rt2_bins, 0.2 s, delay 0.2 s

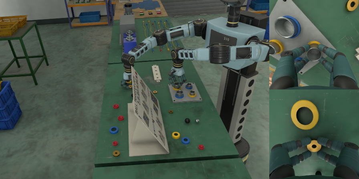R 598 -314 -4, 0 0 -100, -88 48 0, 12, tips 19 -14 109, 19 14 109, -19 14 109, -19 -14 109. L 360 -109 43, 0 1 -100, 29 -96 -1, 18, tips 19 16 130, 19 -18 130, -19 -19 130, -19 18 130. Base. Camera 1212 897 889, -39 -73 -56, -86 50 -6

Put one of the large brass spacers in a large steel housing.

0 128 128 128 128 128 128 255 128 126 128 128 126 128 128 131 129 128 130 128 127 128 128 128 128 128 249 128 128 128 128 127 129 128 128 129 128 128 129 128 128 128
